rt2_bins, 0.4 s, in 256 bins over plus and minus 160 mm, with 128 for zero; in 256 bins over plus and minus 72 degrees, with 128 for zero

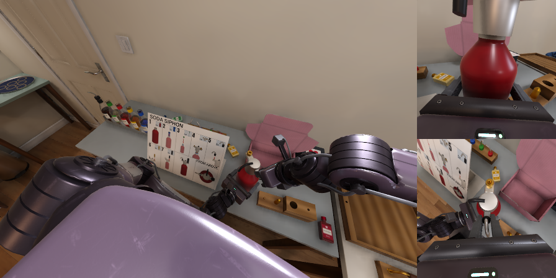R 394 -20 265, 26 35 -90, 80 -60 0, 18. L 435 9 107, 94 -31 -17, -31 -95 0, 93. Base. Camera 121 37 726, 53 31 -79, 49 -87 0

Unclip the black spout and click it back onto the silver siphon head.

0 128 128 128 128 128 121 254 128 128 128 128 128 128 62 128 128 128
